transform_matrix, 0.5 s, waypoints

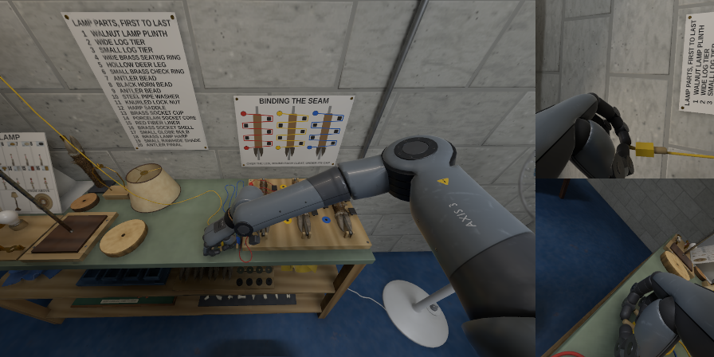R 428 150 740, 6 2 -100, -24 97 1, 0, tips 17 35 107, 25 56 109, 6 44 75, -13 40 67. L 533 561 1427, 69 59 -42, -71 45 -54, 0, tips 17 -39 108, 24 -50 109, 6 -44 69, -13 -41 61. Base. Head 0 40. Camera 135 0 1286, 77 0 -64, 0 -100 0
right matrix: -0.970 -0.236 0.055 0.428 -0.235 0.972 0.023 0.150 -0.059 0.009 -0.998 0.740; gripper: 0.000; thumb: 0.017 0.035 0.107; index: 0.025 0.056 0.109; middle: 0.006 0.044 0.075; ring: -0.013 0.040 0.067
left matrix: 0.130 -0.710 0.693 0.533 -0.673 0.450 0.587 0.561 -0.728 -0.542 -0.419 1.427; gripper: 0.000; thumb: 0.017 -0.039 0.108; index: 0.024 -0.050 0.109; middle: 0.006 -0.044 0.069; ring: -0.013 -0.041 0.061
base: 0.000 0.000 0.000
head: -0.001 0.697

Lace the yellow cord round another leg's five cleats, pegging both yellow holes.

right matrix: -0.987 -0.148 0.056 0.430 -0.148 0.989 0.011 0.141 -0.057 0.002 -0.998 0.741; thumb: 0.018 0.037 0.106; index: 0.025 0.054 0.108; middle: 0.006 0.044 0.070; ring: -0.013 0.040 0.062
left matrix: 0.129 -0.710 0.692 0.534 -0.673 0.450 0.587 0.560 -0.728 -0.542 -0.420 1.426; thumb: 0.018 -0.043 0.106; index: 0.024 -0.046 0.107; ring: -0.013 -0.041 0.062
